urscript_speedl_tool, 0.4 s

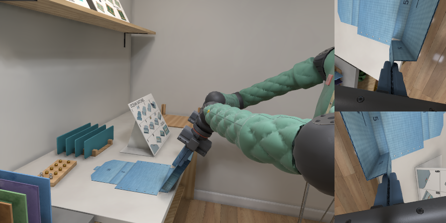R 122 368 1107, -46 88 10, -86 -47 19, 1. L 66 368 848, -47 88 11, 86 48 -19, 2. Base. Camera 517, 1 22 98, 100 -5 0

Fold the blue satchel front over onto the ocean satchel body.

speedl(in_tool([0.029, 0.128, 0.052, 0.82, 0.00, 0.01]), a=5) # right
rq_move(255) # right
speedl(in_tool([-0.029, -0.129, 0.049, -0.83, -0.03, 0.00]), a=5) # left
rq_move(255) # left
set_base([0.000, 0.000, 0.000])
